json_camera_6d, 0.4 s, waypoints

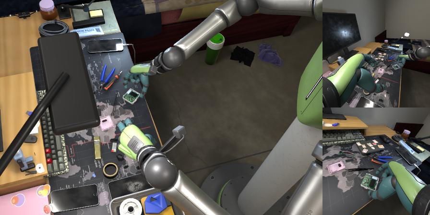R -106 -67 1372, -28 79 55, -84 -48 26, 38, tips 15 10 124, 15 83 125, 6 43 74, -10 40 66, -21 39 60. L -59 71 1014, 9 -4 100, 81 58 -5, 68, tips 15 -5 125, 24 -89 126, 6 -88 126, -10 -41 66, -22 -39 59. Camera 1144, 7 -55 -83
{"right": {"position": [-0.106, -0.067, 1.372], "rotation": [-0.467, 0.390, -0.794, -0.840, -0.477, 0.259], "gripper": 0.038, "thumb": [0.015, 0.010, 0.124], "index": [0.015, 0.083, 0.125], "middle": [0.006, 0.043, 0.074], "ring": [-0.010, 0.040, 0.066], "little": [-0.021, 0.039, 0.060]}, "left": {"position": [-0.059, 0.071, 1.014], "rotation": [0.574, -0.815, -0.084, 0.814, 0.579, -0.054], "gripper": 0.068, "thumb": [0.015, -0.005, 0.125], "index": [0.024, -0.089, 0.126], "middle": [0.006, -0.088, 0.126], "ring": [-0.010, -0.041, 0.066], "little": [-0.022, -0.039, 0.059]}}

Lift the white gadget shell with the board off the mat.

{"right": {"position": [-0.107, -0.058, 1.387], "rotation": [-0.467, 0.389, -0.794, -0.840, -0.477, 0.260], "gripper": 0.039, "thumb": [0.015, 0.010, 0.124], "index": [0.015, 0.084, 0.125], "middle": [0.006, 0.044, 0.073], "ring": [-0.010, 0.041, 0.066], "little": [-0.021, 0.039, 0.060]}, "left": {"position": [-0.058, 0.072, 1.014], "rotation": [0.574, -0.815, -0.084, 0.814, 0.579, -0.054], "gripper": 0.068, "thumb": [0.015, -0.005, 0.125], "index": [0.024, -0.089, 0.126], "middle": [0.006, -0.088, 0.126], "ring": [-0.010, -0.040, 0.066], "little": [-0.021, -0.039, 0.058]}}
